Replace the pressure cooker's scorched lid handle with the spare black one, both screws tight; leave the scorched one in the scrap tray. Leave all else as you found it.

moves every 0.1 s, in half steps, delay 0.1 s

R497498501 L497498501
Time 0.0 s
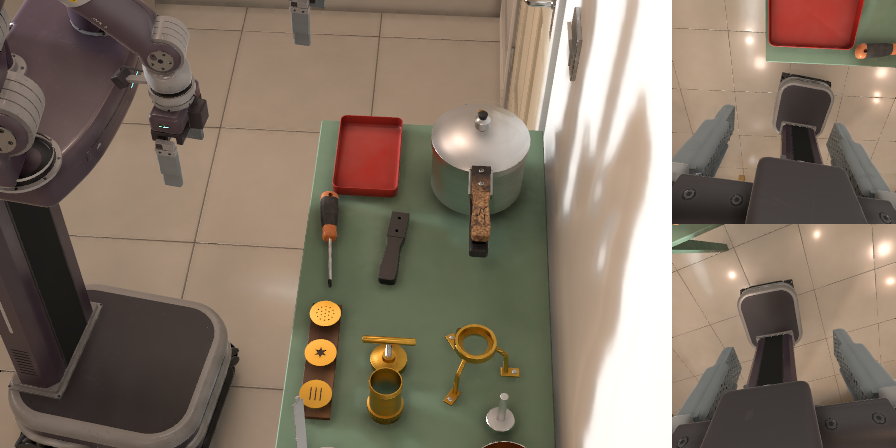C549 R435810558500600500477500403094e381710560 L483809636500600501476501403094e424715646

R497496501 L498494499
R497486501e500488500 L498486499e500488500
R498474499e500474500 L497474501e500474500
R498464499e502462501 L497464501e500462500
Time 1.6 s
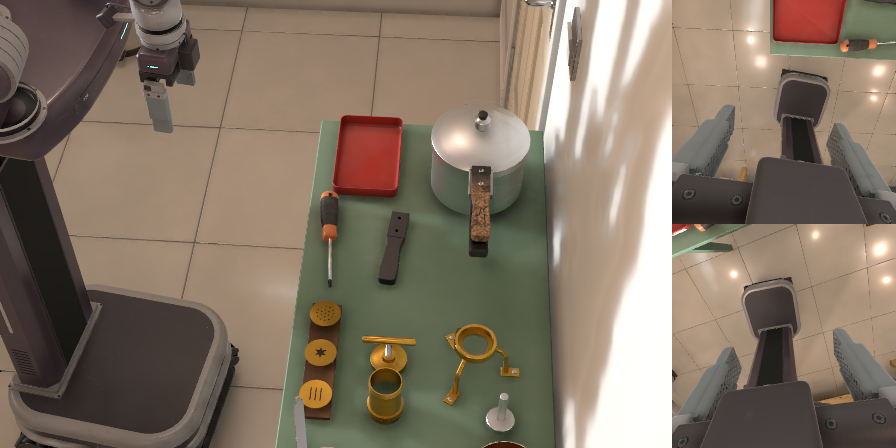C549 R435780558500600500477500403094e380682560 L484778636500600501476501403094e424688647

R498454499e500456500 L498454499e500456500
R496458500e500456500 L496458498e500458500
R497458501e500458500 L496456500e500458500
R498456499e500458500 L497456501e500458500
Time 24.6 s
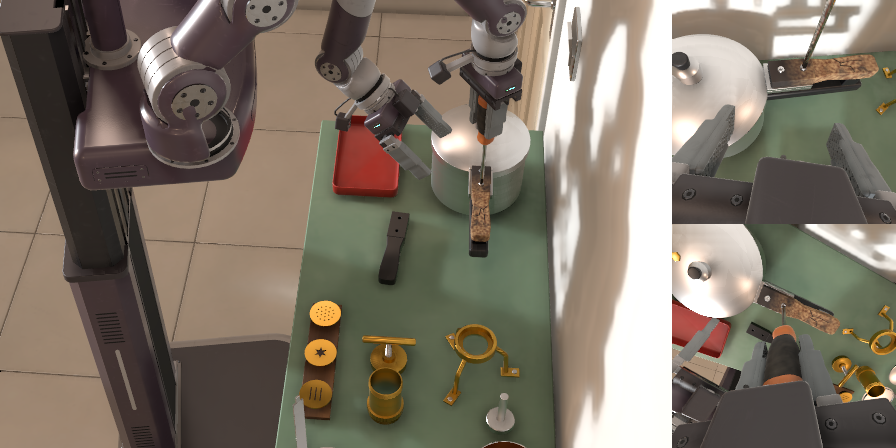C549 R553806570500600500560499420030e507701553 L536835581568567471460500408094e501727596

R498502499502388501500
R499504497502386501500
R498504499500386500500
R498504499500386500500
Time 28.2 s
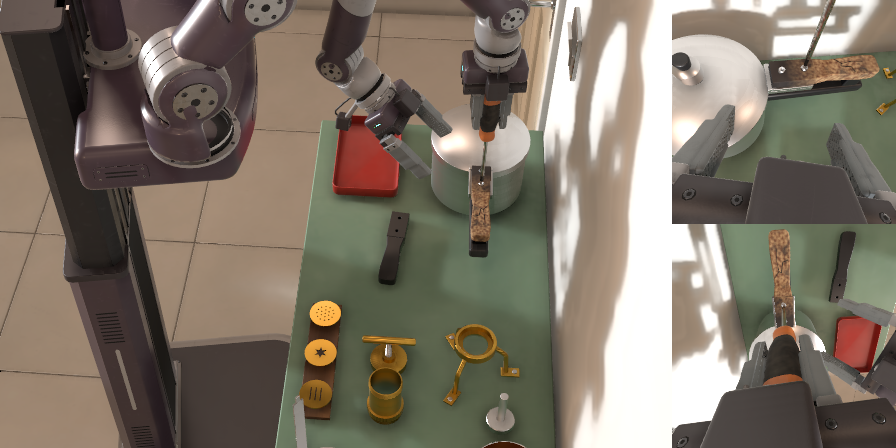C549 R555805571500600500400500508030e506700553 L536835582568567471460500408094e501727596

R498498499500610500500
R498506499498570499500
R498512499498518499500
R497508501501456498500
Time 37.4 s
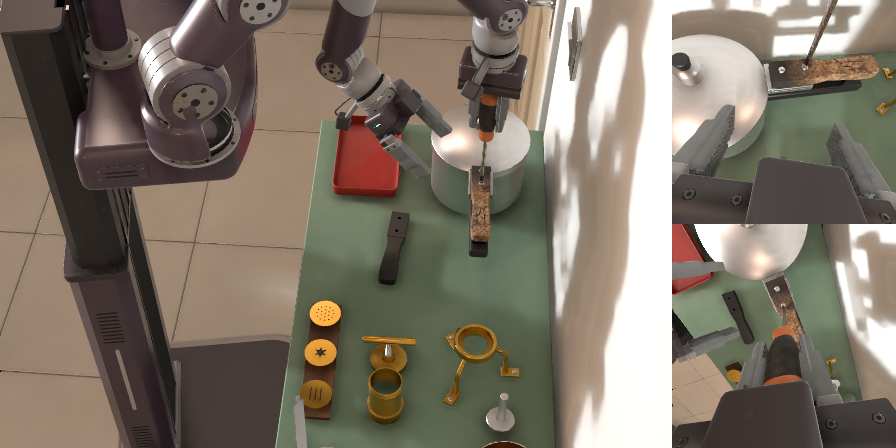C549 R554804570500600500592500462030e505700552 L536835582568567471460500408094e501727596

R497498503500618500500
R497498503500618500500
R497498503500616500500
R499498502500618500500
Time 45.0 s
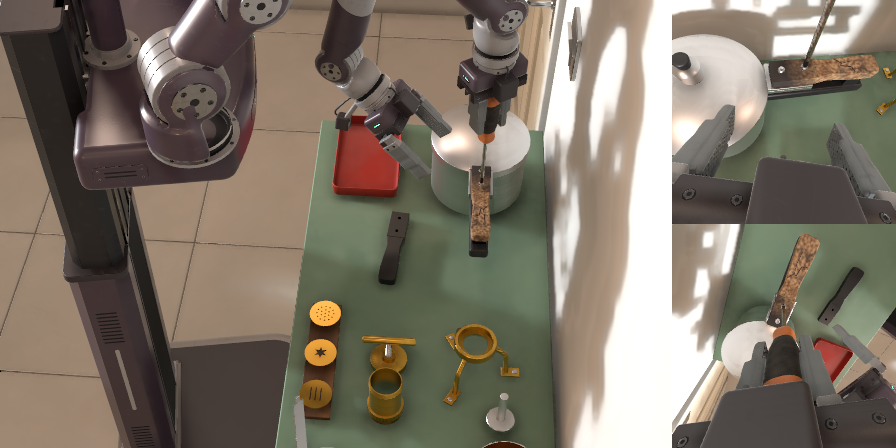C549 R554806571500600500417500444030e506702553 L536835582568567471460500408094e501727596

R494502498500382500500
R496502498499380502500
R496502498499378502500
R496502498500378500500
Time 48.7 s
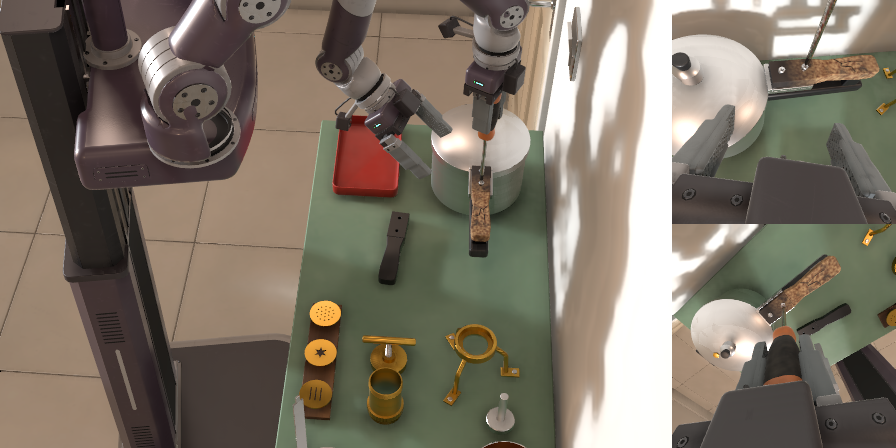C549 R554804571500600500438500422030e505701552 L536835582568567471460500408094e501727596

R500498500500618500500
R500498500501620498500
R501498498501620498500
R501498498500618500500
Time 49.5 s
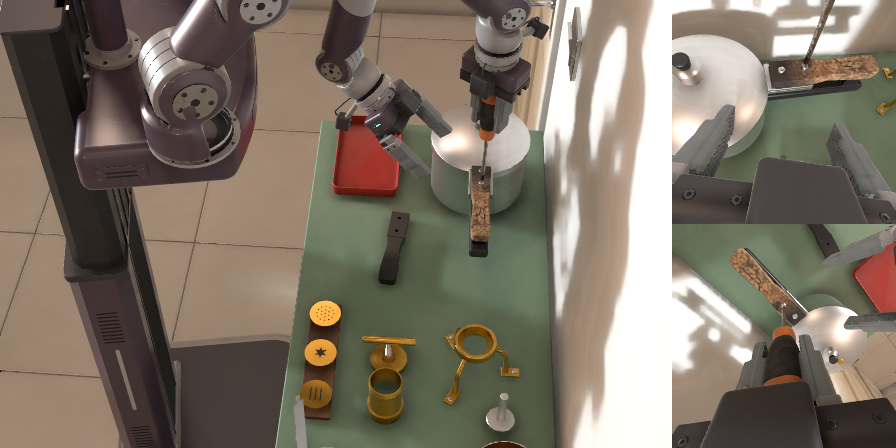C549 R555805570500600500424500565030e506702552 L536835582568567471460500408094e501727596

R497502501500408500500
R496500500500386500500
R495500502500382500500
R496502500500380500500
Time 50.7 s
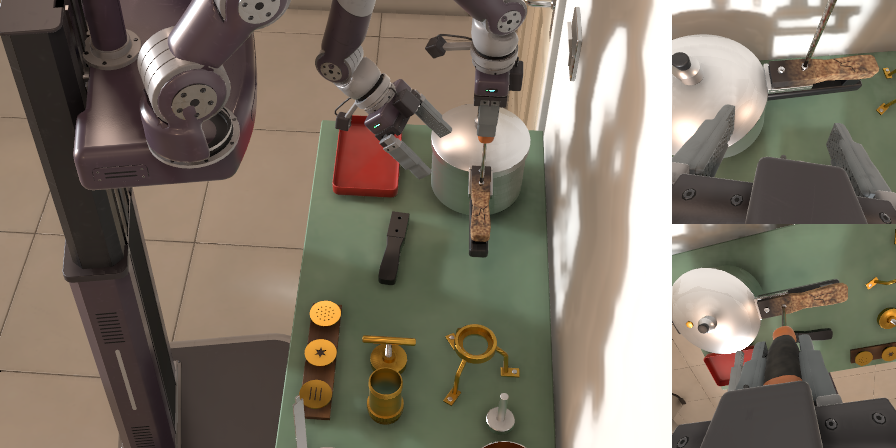C549 R554806570500600500500500400030e505702552 L536835582568567471460500408094e501727596

R497502497500380500500
R497502497500382500500
R499502497500380500500
R498502499498380499500
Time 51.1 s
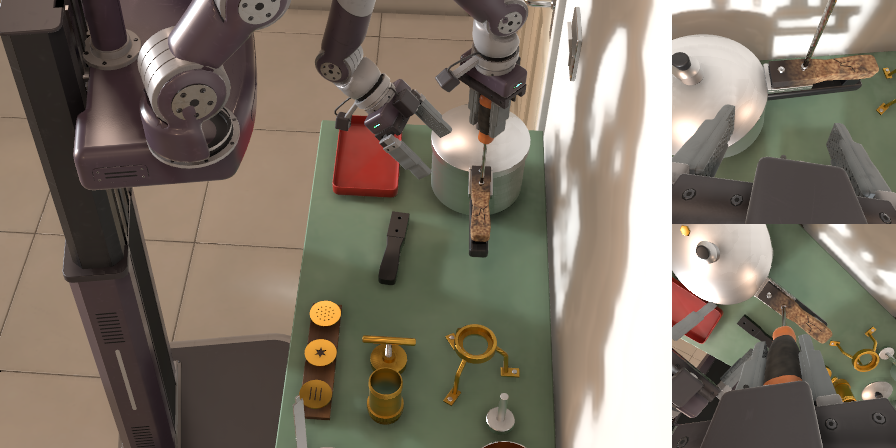C549 R554806570500600501576500435030e506701552 L536835582568567471460500408094e501727596

R498502499498382499500
R498502499498380499500
R500502500500380500500
R500502500500382500500
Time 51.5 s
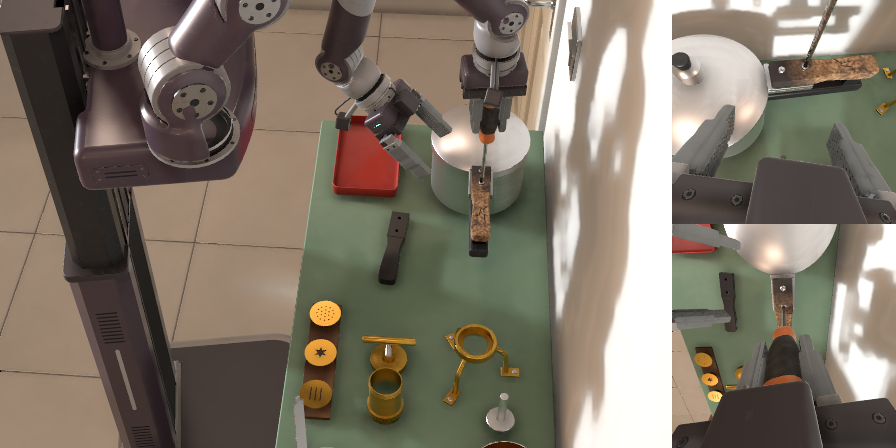C549 R554806569500600500598500517030e506702552 L536835582568567471460500408094e501727596

R500502500500388500500
R497502501498430499500
R497502501498474499500
hold
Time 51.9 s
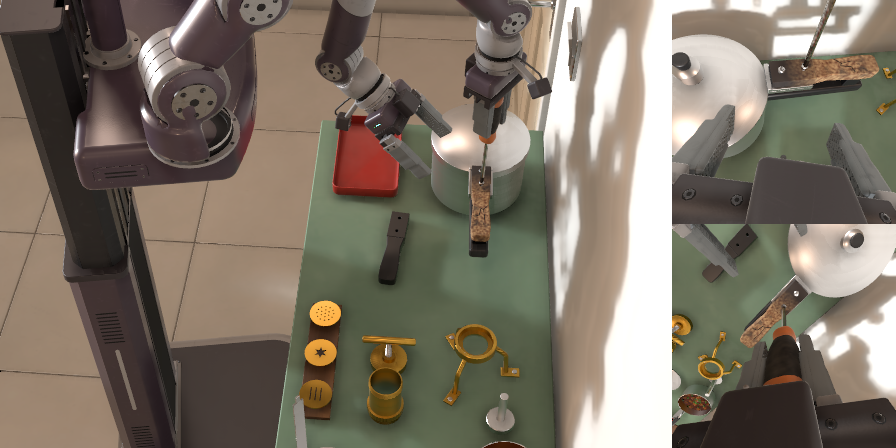C549 R555806570500600500562500578030e506702552 L536835582568567471460500408094e501727596

hold
R496494498
R496486498501508498500
R496486498500548500500
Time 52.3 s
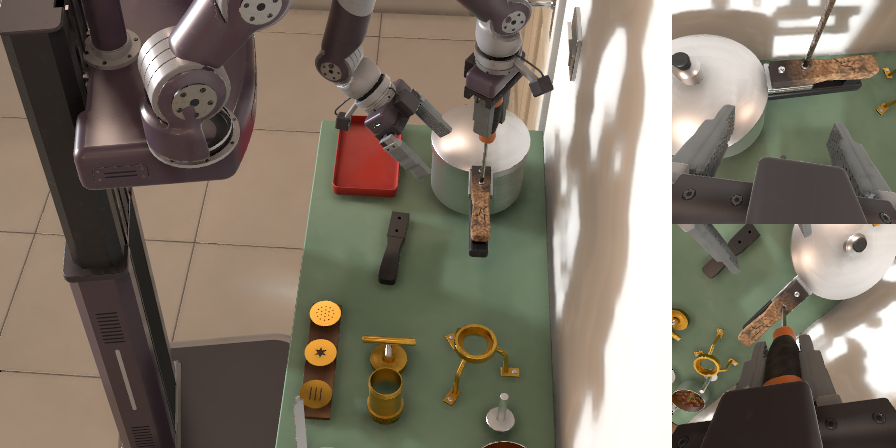C549 R555805570500600500561500580030e506702552 L536835582568567471460500408094e501727596

R494492499500592500500
R496496500500614500500
R496498500500618500500
R496498500500618500500
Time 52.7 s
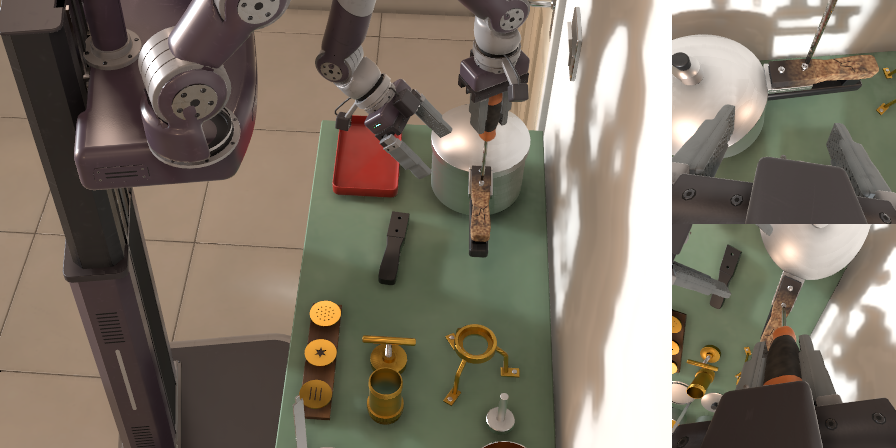C549 R554804569500600500594500535030e505700551 L536835582568567471460500408094e501727596

R495498502500618500500
R495498502500616500500
R497498503500616500500
R497498503500618500500
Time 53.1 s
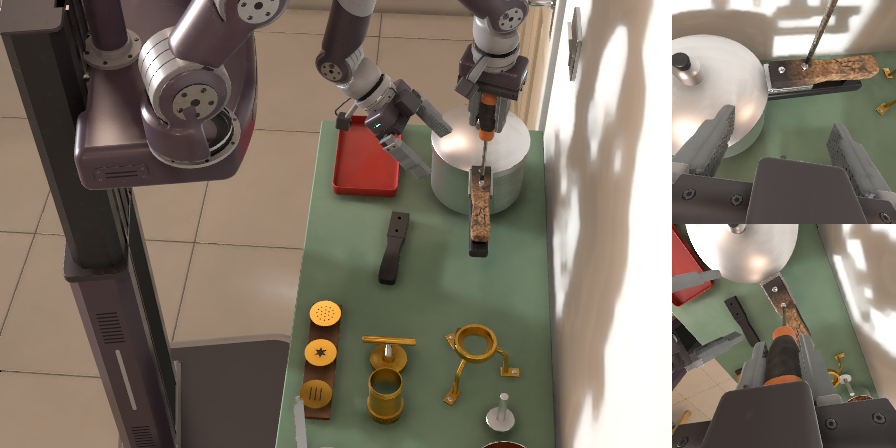C549 R554804570500600500588500452030e505700552 L536835582568567471460500408094e501727596

R497498503500618500500
R497498503500620500500
R498498504500620500500
R499498502501618498500
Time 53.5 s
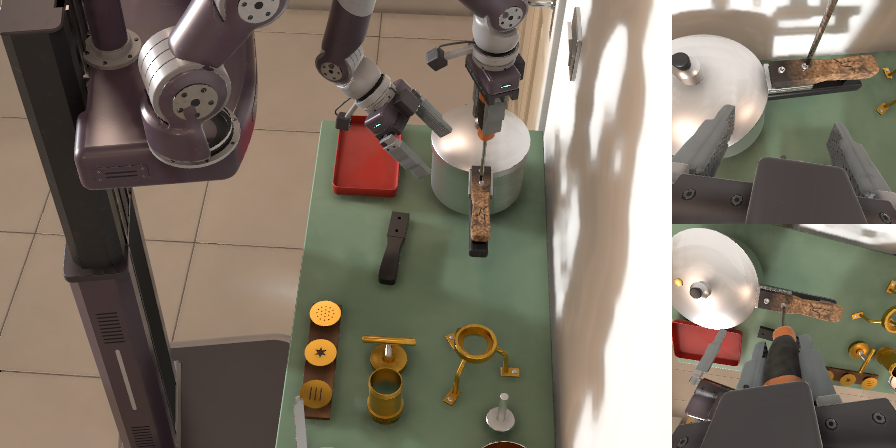C549 R554804570500600500519500402030e505701552 L536835582568567471460500408094e501727596

R499498502501616498500
R499496502501618498500
R499496502500618500500
R500498500500620500500
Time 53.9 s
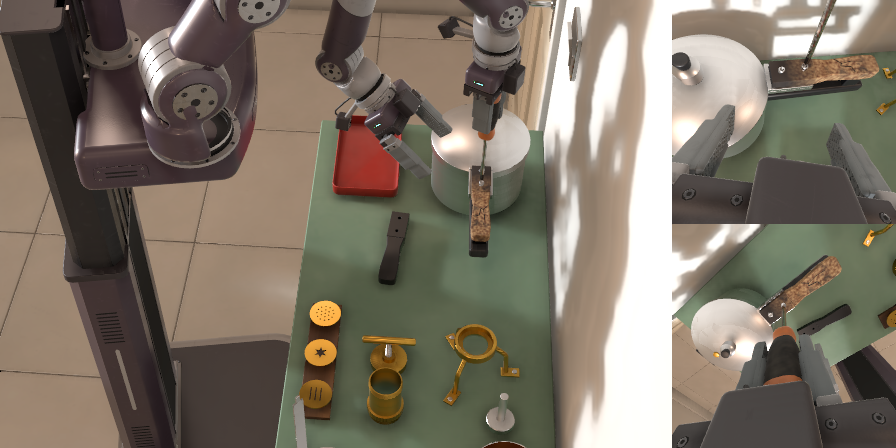C549 R554804571500600500438500422030e505701552 L536835582568567471460500408094e501727596

R500498500500618500500
R500498500501618498500
R500498500501618498500
R498498499500616500500
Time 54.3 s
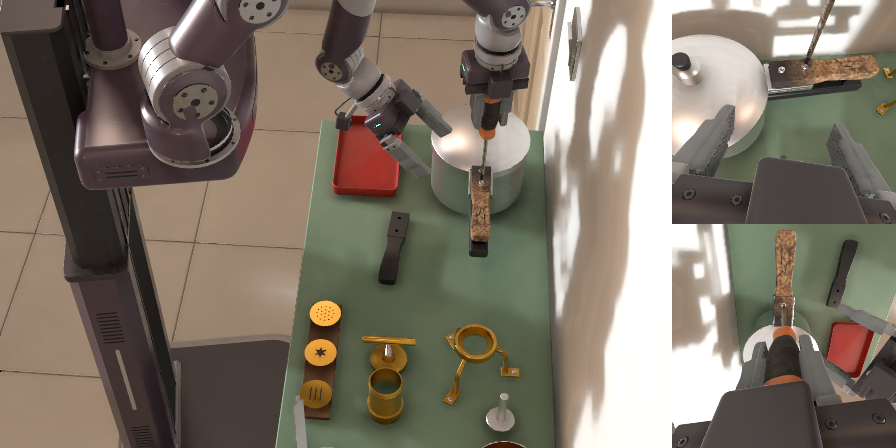C549 R555804571500600500400500498030e505701552 L536835582568567471460500408094e501727596

R499498497500612500500
R498506499498572499500
R498512499498518499500
R497508501500456500500
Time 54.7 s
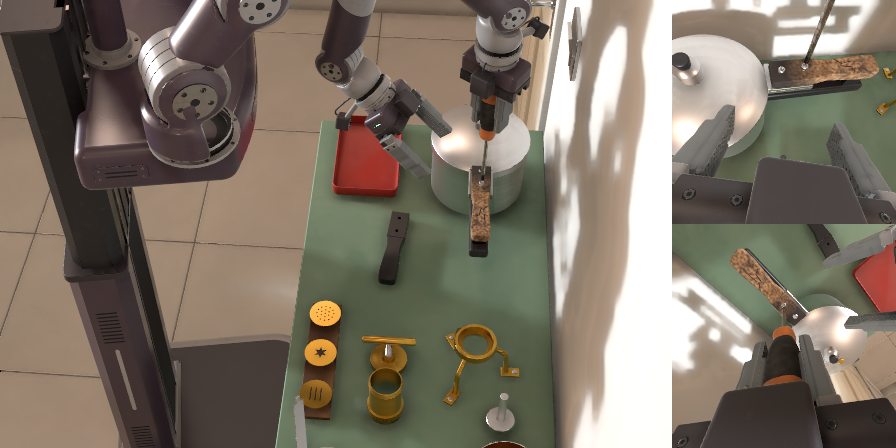C549 R555805570500600500424500565030e506702552 L536835582568567471460500408094e501727596

R497502501500408500500
R495500502500384500500
R495500502500380500500
R496502500500382500500
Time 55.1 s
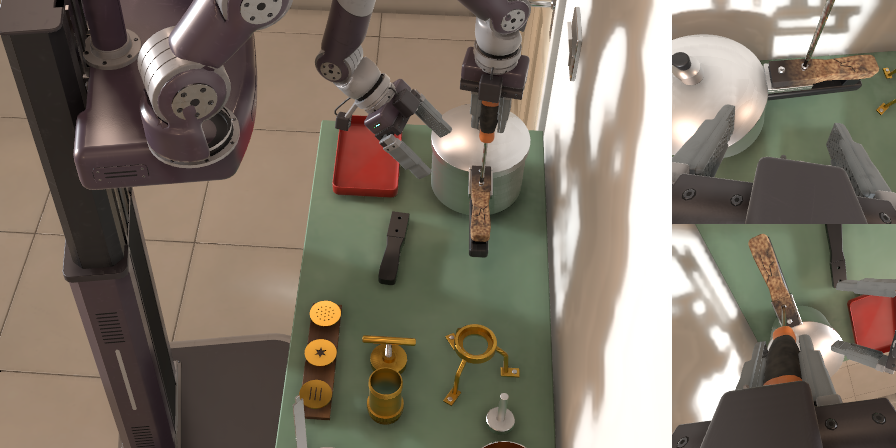C549 R555806571500600500401500516030e506702552 L536835582568567471460500408094e501727596

R496502500502380501500
R496502500502382501500
R496502500500382500500
R496502500500382500500
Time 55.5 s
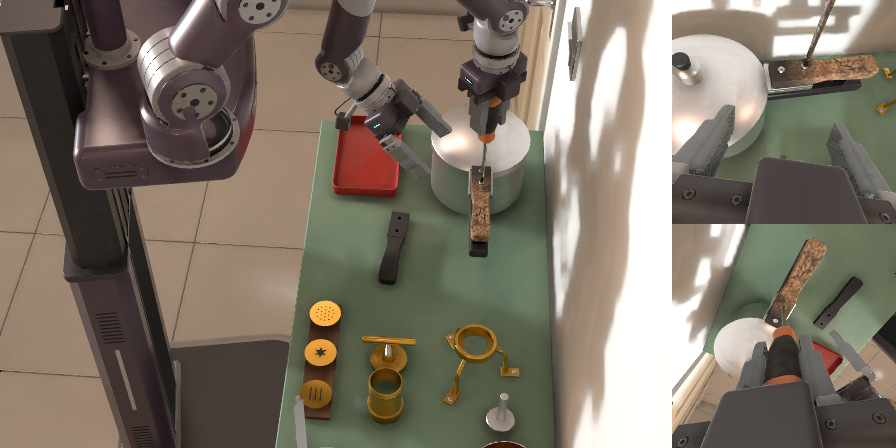C549 R554805570500600500424500435030e506702552 L536835581568567471460500408094e501727596

R496502498500382500500
R496502498500384500500
R496502498500382500500
R496502498500382500500
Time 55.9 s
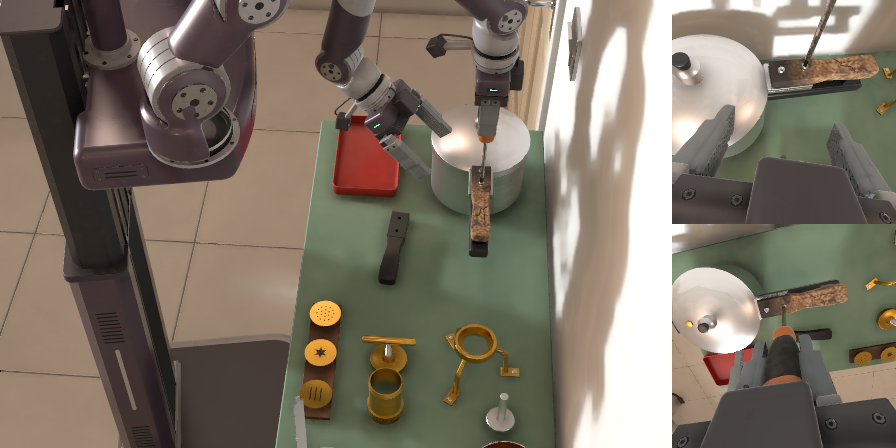C549 R554805570500600500500500400030e505702552 L536835582568567471460500408094e501727596

R497502497500380500500
R497502497500382500500
R499502497499382502500
R498502499497384501500
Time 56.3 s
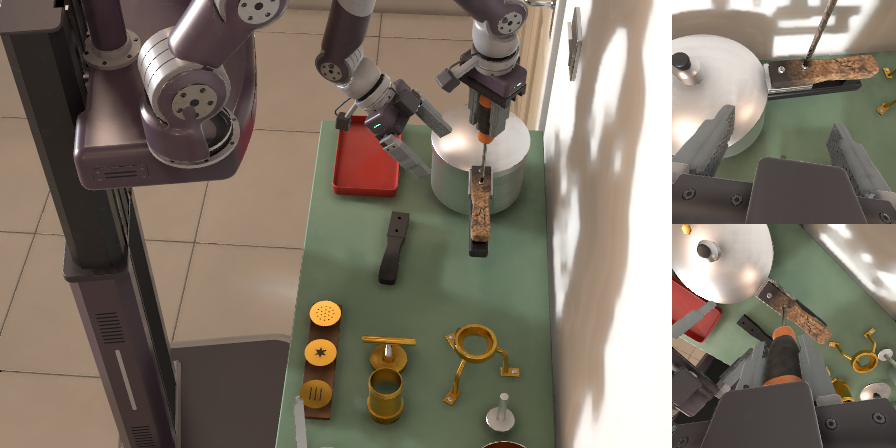C549 R554805570500600501577500436030e505701552 L536835582568567471460500408094e501727596

R498502499498382499500
R498502499498380499500
R498502499500382500500
R500502500500382500500
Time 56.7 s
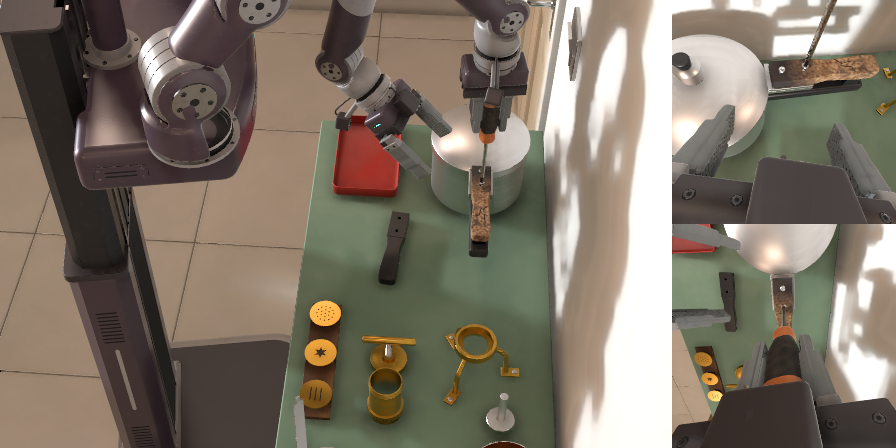C549 R554805570500600500599500517030e506702552 L536835582568567471460500408094e501727596

R500502500500390500500
R498502499500428500500
hold
hold
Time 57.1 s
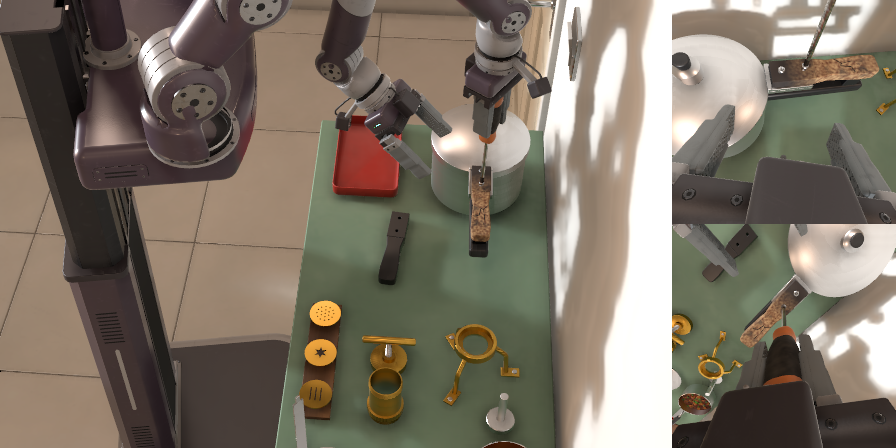C549 R555805569500600500562500578030e506702552 L536835582568567471460500408094e501727596

R497502501498500499500
hold
hold
R498492499
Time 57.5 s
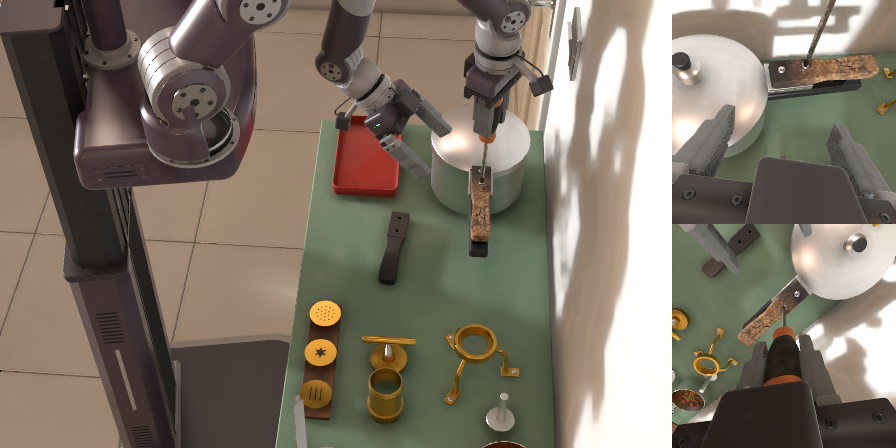C549 R555805570500600500560500580030e506702552 L536835582568567471460500408094e501727596

R498484499500504500500
R497482501500524500500
R497486503500550500500
R496490505500576500500
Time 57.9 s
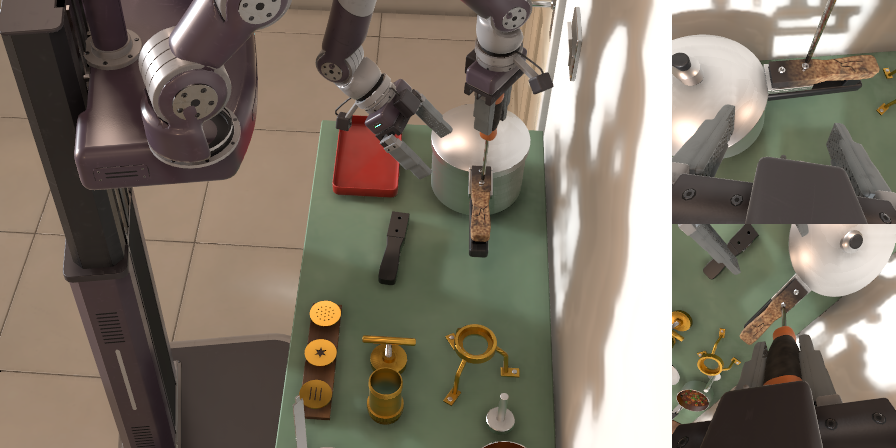C549 R555803570500600500566500575030e505701552 L536835582568567471460500408094e501727596

R498494506500596500500
R499498506500602500500
R499498506500604500500
R499498506501606498500
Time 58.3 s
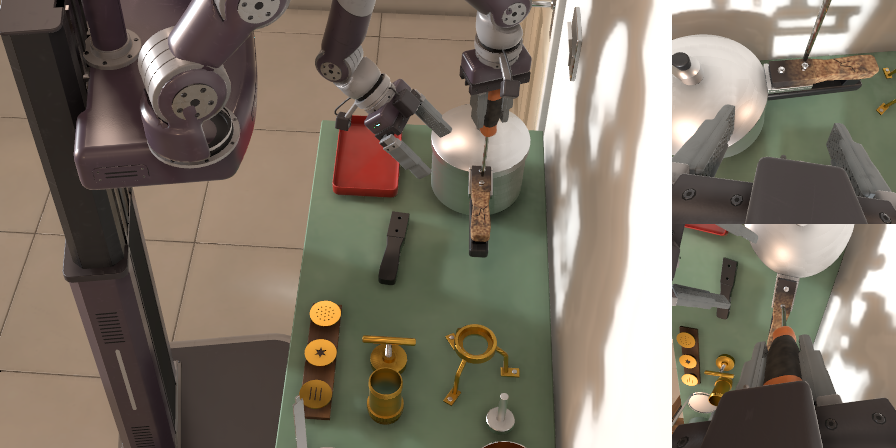C549 R555803571500600500598500520030e505701552 L536835582568567471460500408094e501727596

R499498508501606498500
R497498507500604500500
R498496506500602500500
R498496506500606500500
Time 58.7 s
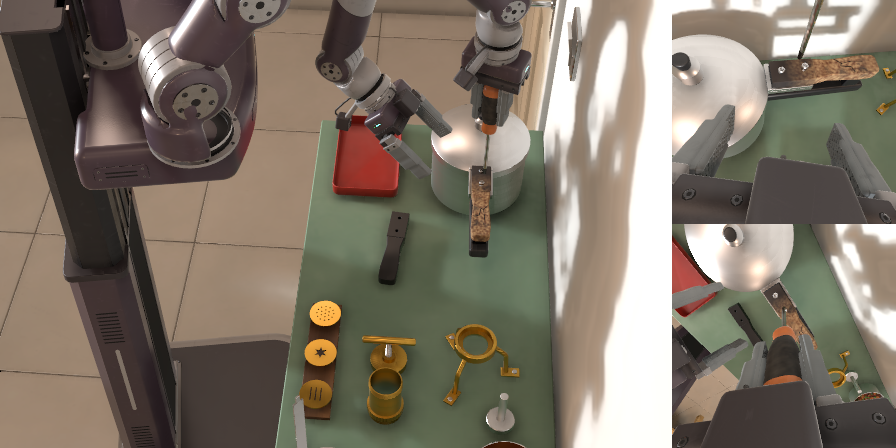C549 R555803572500600500585500447030e505701553 L536835582568567471460500408094e501727596

R499498506500604500500
R499498506500606500500
R498498506500606500500
R497498507501604498500
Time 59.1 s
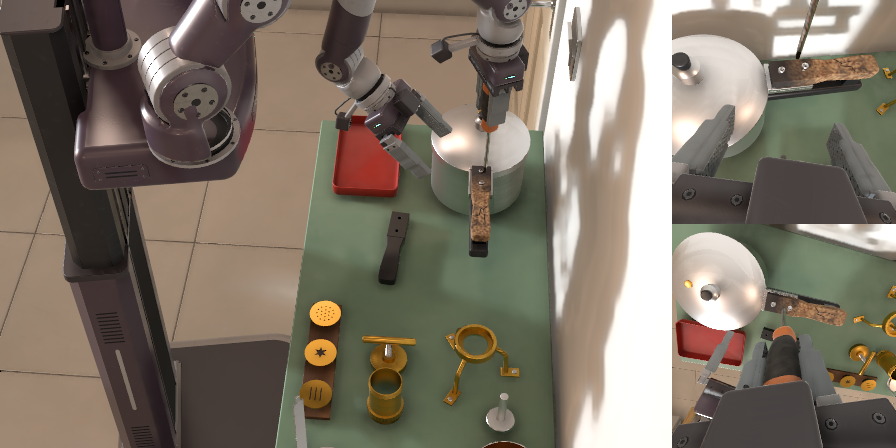C549 R555802573500600500523500403030e505701553 L536835582568567471460500408094e501727596

R497498507501606498500
R498498506500604500500
R498498506500604500500
R499498506500606500500
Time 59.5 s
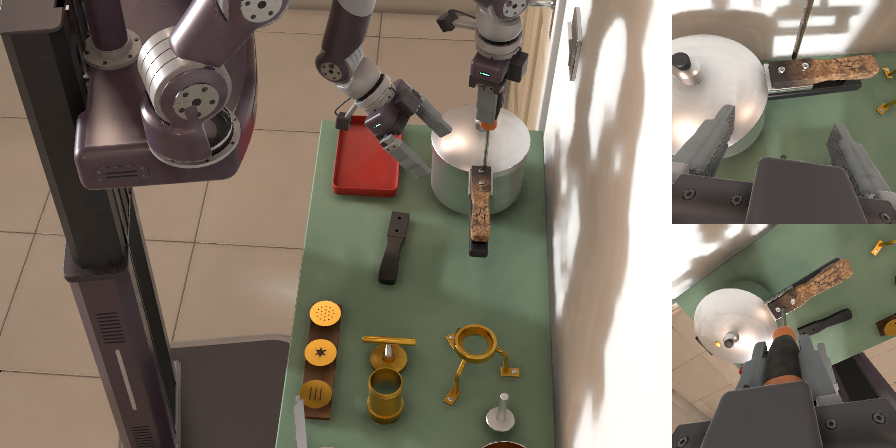C549 R555802575500600500449500414030e505702554 L536835582568567471460500408094e501727596

R499496506501606498500
R498496506501604498500
R498498506501606498500
R498498506500604500500
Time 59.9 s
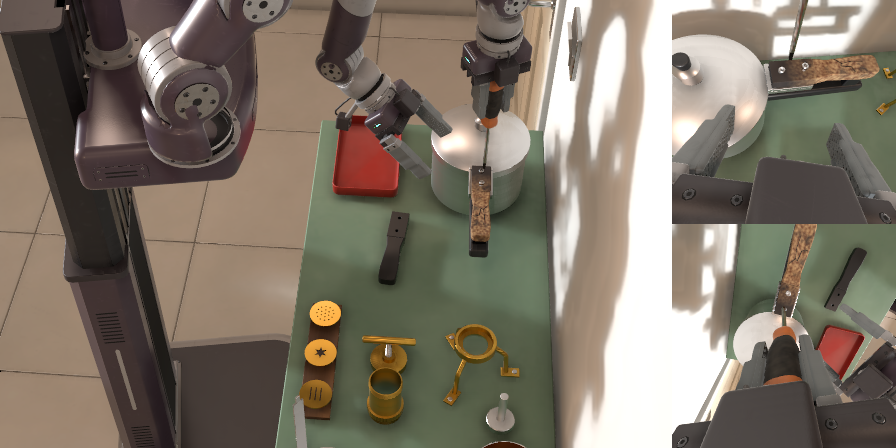C549 R556802576500600500403500475030e505702555 L536835582568567471460500408094e501727596

R498498506500604500500
R498498506500600500500
R499498506500594500500
R498502506500570500500
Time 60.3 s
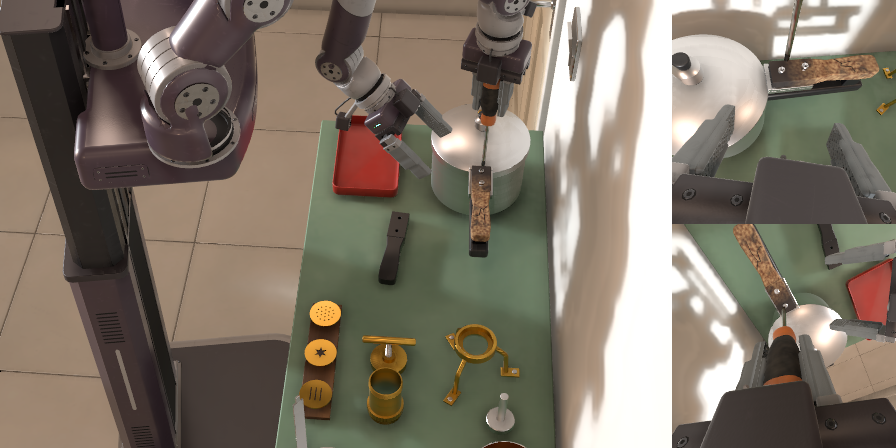C549 R556802577500600500412500548030e505702555 L536835582568567471460500408094e501727596

R497506503499542497500
R497504501499520497500
R497500501500506500500
hold
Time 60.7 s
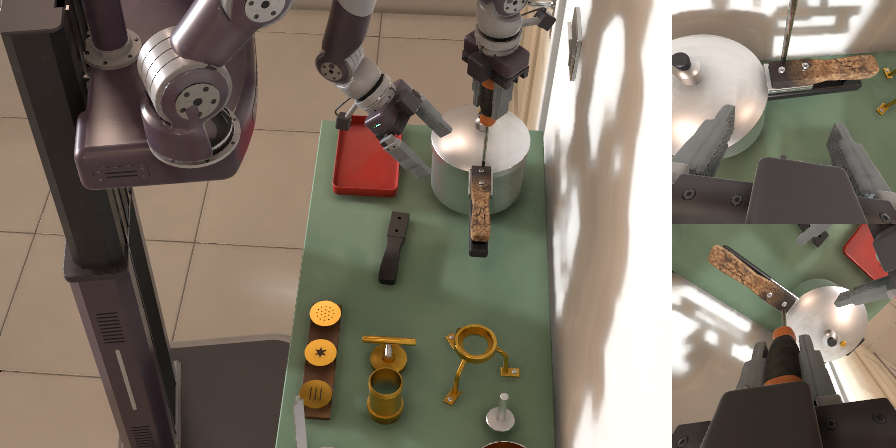C549 R556803578500600500435500576030e505703556 L536835582568567471460500408094e501727596

hold
R498502499500504500500
R498506499500508500500
R498506499500508500500
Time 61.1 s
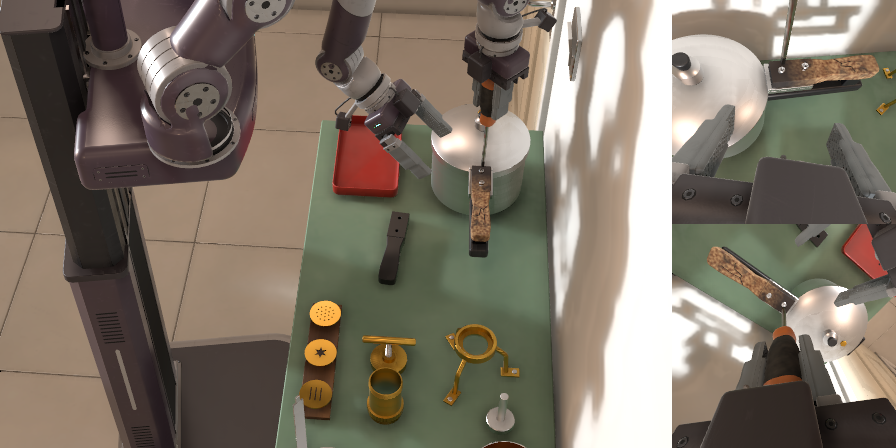C549 R556804578500600500436500577030e506703556 L536835582568567471460500408094e501727596

R498506499
R498508499
R496508500501492498500
R496504500501454498500
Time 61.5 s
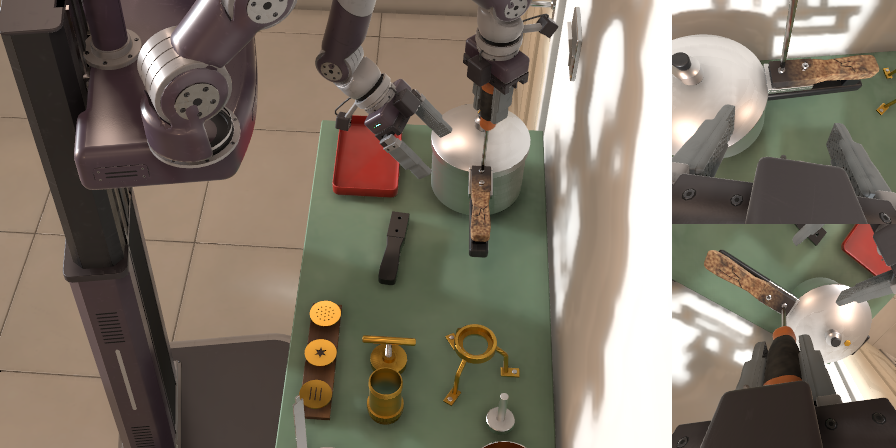C549 R556806578500600500439500579030e506705556 L536835582568567471460500408094e501727596

R497502501501412498500
R499502502500390500500
R498502504500386500500
R497502503500386500500
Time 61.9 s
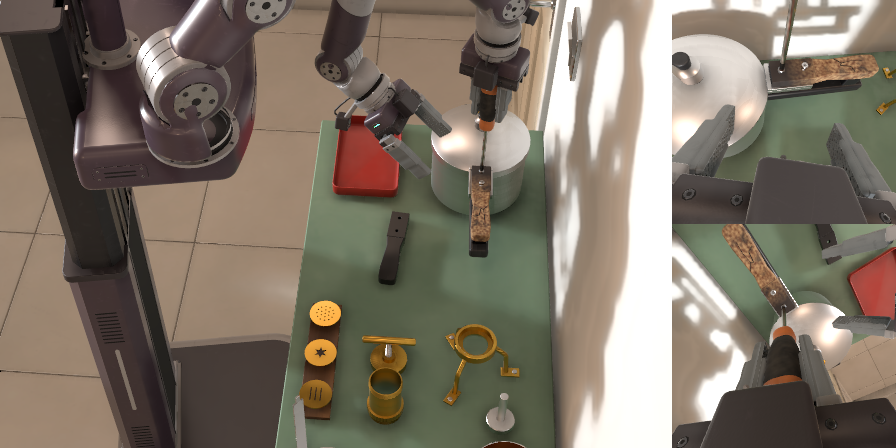C549 R555806578500600500407500537030e506705556 L536835582568567471460500408094e501727596

R495500502501386498500
R496500500501386498500
R496502500500388500500
R497502501500388500500
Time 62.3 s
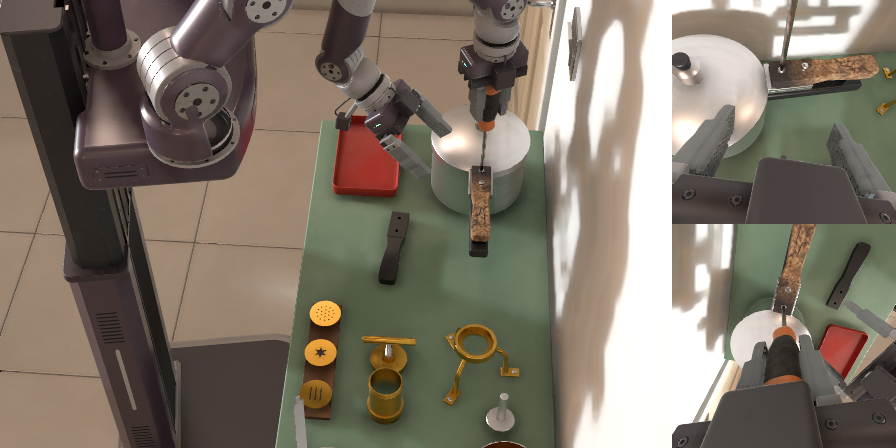C549 R555806578500600500410500456030e506705557 L536835582568567471460500408094e501727596

R496502500500388500500
R496502498500386500500
R496502498502388501500
R496502498502388501500
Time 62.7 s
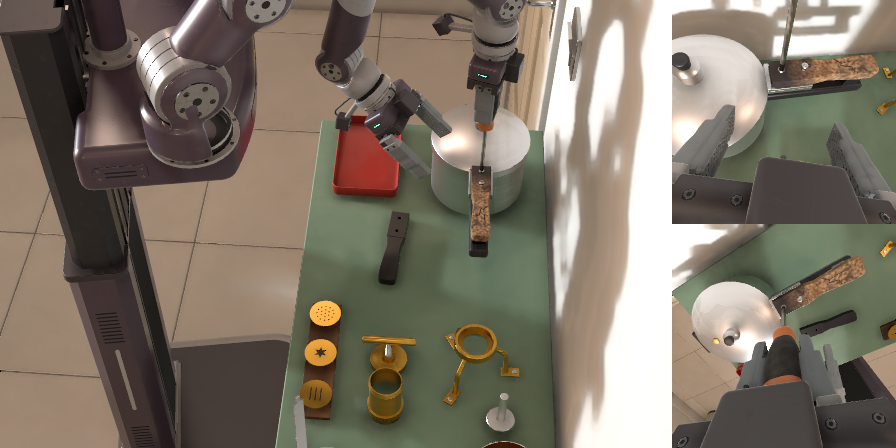C549 R555806578500600500472500404030e506704557 L536835581568567471460500408094e501727596

R496502498500388500500
R496502498500388500500
R496502498500386500500
R498502499500386500500
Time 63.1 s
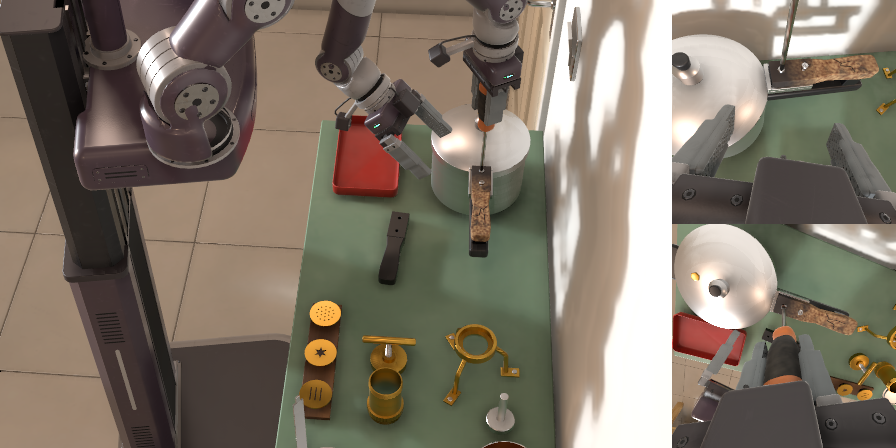C549 R555806577500600500550500414030e506704556 L536835581568567471460500408094e501727596

R498502499500386500500
R498502499500388500500
R498502499500388500500
R498502499500386500500
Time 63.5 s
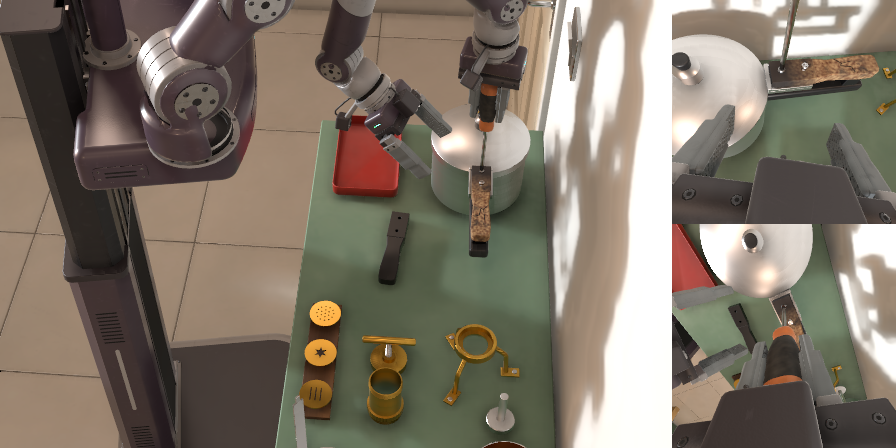C549 R555806577500600500598500479030e506704556 L536835582568567471460500408094e501727596

R498502499500388500500
R498502499500388500500
R500502500500394500500
R498502499500434500500
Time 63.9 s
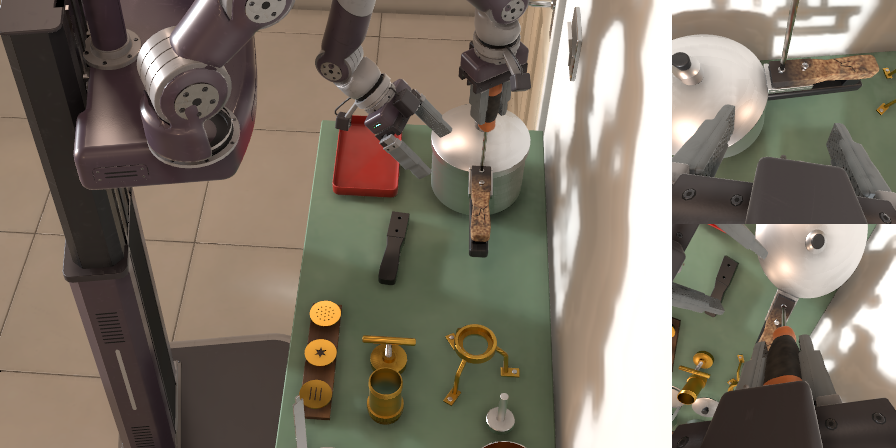C549 R555806577500600500581500559030e506704556 L536835582568567471460500408094e501727596

R498502499500474500500
hold
hold
R498494499
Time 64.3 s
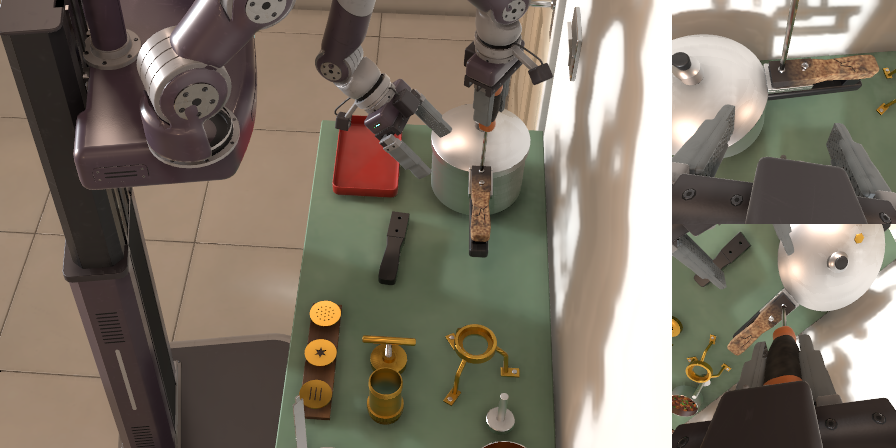C549 R555806577500600500560500580030e506705556 L536835582568567471460500408094e501727596

R496486500500510500500
R496486500498550499500
R496492500498592499500
R496496500500614500500
